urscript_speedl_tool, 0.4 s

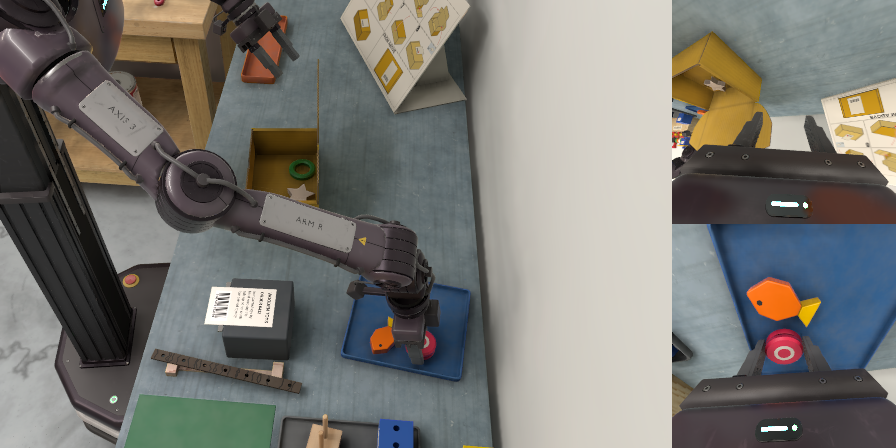R 163 1001 570, 24 97 -5, 19 0 98, 51. L -97 862 1182, 63 70 -35, 48 0 88, 60. Base. Camera 1020, 1 77 64, 100 -2 0

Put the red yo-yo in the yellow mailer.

speedl(in_tool([-0.004, 0.002, -0.020, 0.00, 0.00, 0.00]), a=5) # right
rq_move(161) # right
speedl(in_tool([0.000, 0.000, 0.000, 0.00, 0.00, 0.00]), a=5) # left
rq_move(116) # left
set_base([0.000, 0.000, 0.000])
